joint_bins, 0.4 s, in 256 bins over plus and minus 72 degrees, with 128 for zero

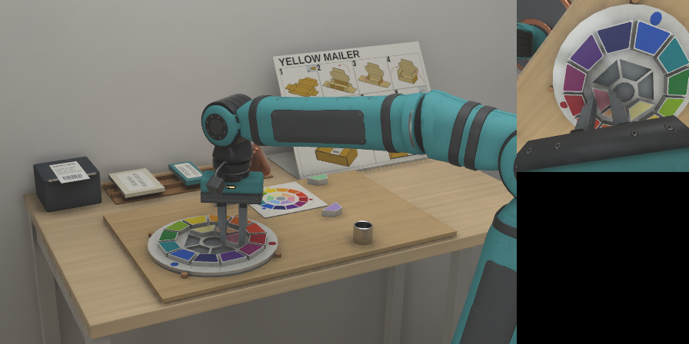R joints -50 -16 115 0 81 60, 335 330 37, 0 0 -100, 17 99 0, 24. Camera -981 401 667, 93 -8 -36, -9 -100 0

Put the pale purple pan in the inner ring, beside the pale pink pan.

128 128 127 128 129 128 90
